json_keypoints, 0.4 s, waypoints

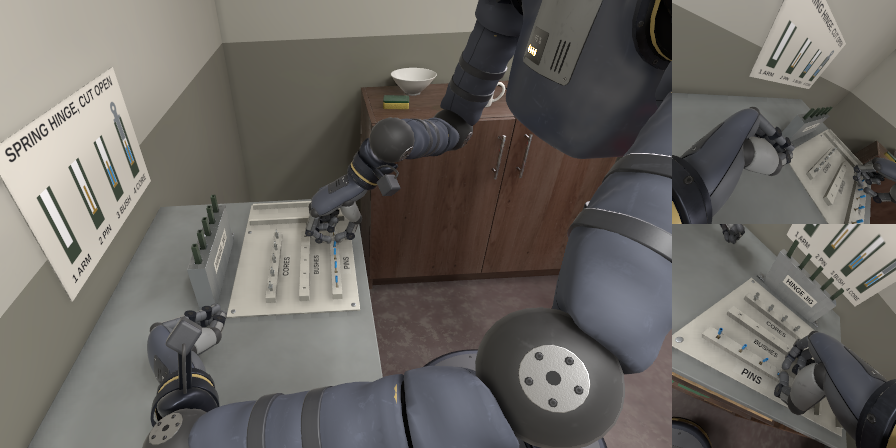R 414 -68 19, 0 0 -100, 100 -3 0, 0, tips 18 37 106, 19 57 108, 6 43 74, -10 40 65, -21 39 59. L 592 139 68, -37 -86 -34, -92 40 0, 0, tips 14 -39 123, 22 -48 125, 4 -49 125, -12 -51 122, -28 -53 110. Base. Camera 436 547 499, -4 -81 -58, -100 7 -3
{"right": {"points": [414.2, -67.9, 138.6, 404.1, -67.6, 18.6, 424.1, -68.1, 18.6], "thumb": [17.7, 36.8, 105.6], "index": [18.8, 56.5, 107.6], "middle": [6.3, 43.2, 73.7], "ring": [-9.6, 40.0, 65.4], "little": [-21.0, 38.9, 59.1]}, "left": {"points": [636.9, 242.5, 109.0, 583.0, 143.0, 67.8, 601.4, 135.1, 67.8], "thumb": [13.7, -39.4, 122.9], "index": [21.5, -48.2, 124.9], "middle": [3.8, -49.0, 124.5], "ring": [-12.3, -50.9, 121.8], "little": [-27.6, -53.1, 109.6]}, "base": [0.0, 0.0, 0.000]}

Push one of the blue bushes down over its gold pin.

{"right": {"points": [414.2, -67.7, 143.9, 401.7, -67.5, 23.9, 426.5, -68.1, 23.9], "thumb": [17.7, 31.8, 106.6], "index": [18.1, 60.9, 108.1], "middle": [6.3, 43.2, 74.6], "ring": [-9.6, 40.1, 64.7], "little": [-20.7, 39.1, 58.8]}, "left": {"points": [636.6, 242.5, 108.8, 582.8, 143.1, 67.6, 601.1, 135.1, 67.7], "thumb": [14.3, -42.2, 122.8], "index": [22.3, -50.6, 124.8], "middle": [3.9, -49.3, 123.9], "ring": [-12.3, -51.2, 121.7], "little": [-27.5, -53.5, 109.6]}, "base": [0.1, 0.0, 0.000]}
